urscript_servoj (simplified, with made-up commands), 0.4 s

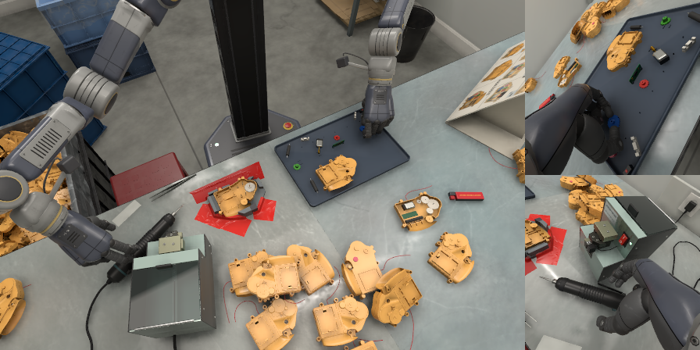R joints 48 68 -36 38 68 -93 -48, 562 -434 83, -23 20 -95, 85 51 -10, 60, tips 15 10 124, 23 84 125, 6 85 125, -10 40 66, -21 39 60. L joints 86 72 -116 119 42 -43 31, 402 237 3, 1 -1 -100, -94 34 -1, 7, tips 17 -30 107, 18 -61 108, 7 -44 68, -10 -40 60, -21 -40 55. Torso joints 489. Base. Camera 883 -178 738, -50 11 -86, 28 96 -4
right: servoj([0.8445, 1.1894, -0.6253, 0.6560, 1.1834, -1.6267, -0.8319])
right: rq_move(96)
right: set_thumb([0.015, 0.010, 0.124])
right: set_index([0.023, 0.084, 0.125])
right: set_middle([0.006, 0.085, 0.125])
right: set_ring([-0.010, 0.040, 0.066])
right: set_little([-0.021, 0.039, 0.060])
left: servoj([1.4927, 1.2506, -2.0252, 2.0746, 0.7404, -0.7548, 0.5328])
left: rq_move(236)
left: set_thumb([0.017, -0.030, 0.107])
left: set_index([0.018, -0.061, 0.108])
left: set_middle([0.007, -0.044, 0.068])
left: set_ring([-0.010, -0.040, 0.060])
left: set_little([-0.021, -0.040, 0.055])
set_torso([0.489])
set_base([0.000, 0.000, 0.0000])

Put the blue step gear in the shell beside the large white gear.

right: servoj([0.8452, 1.1893, -0.6253, 0.6572, 1.1835, -1.6273, -0.8314])
right: rq_move(94)
right: set_index([0.024, 0.085, 0.125])
right: set_little([-0.021, 0.040, 0.059])
left: servoj([1.4806, 1.2896, -1.9741, 2.1136, 0.7905, -0.7932, 0.5442])
left: rq_move(255)
left: set_thumb([0.018, -0.032, 0.105])
left: set_index([0.019, -0.057, 0.107])
left: set_middle([0.007, -0.044, 0.064])
left: set_ring([-0.010, -0.041, 0.058])
left: set_little([-0.021, -0.040, 0.053])
set_base([0.000, 0.000, -0.0001])
